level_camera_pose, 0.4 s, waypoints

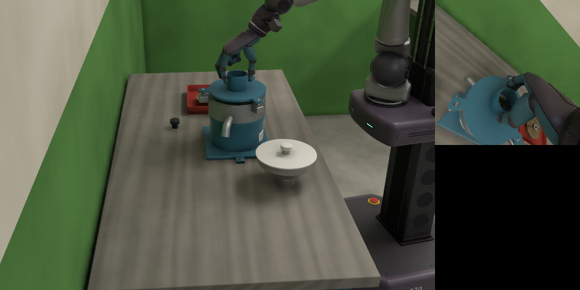R 53 576 1460, 1 100 0, -99 1 -11, 51, tips 15 13 125, 24 79 126, 6 79 125, -10 43 56, -22 42 51. Base. Camera 784, 0 48 88, 100 0 0
R513644615501600500401501489051t500500500i500500500m500500500r500500500l500500500 B500500500

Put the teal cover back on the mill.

R513646615501600499401501489036t503537491i498480496m500482495l501500500
